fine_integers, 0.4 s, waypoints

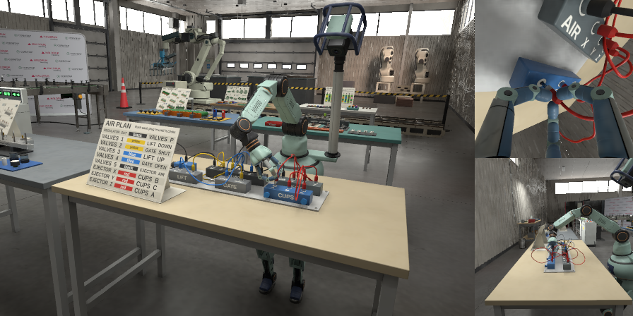R 566 93 85, 0 65 -76, 0 76 65, 11, tips 0 -12 132, 13 6 133, -13 6 133. Base. Camera 1827 477 510, -88 -39 -25, -41 91 3
56642,9332,8452,-37,-29427,-10978,1128,0,-1192,13156,1304,567,13271,-1345,614,13270,0,0,0

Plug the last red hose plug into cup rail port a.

56717,9276,8072,-48,-29432,-10969,0,0,-1126,13106,208,509,12592,-278,452,12579,-13,-10,1
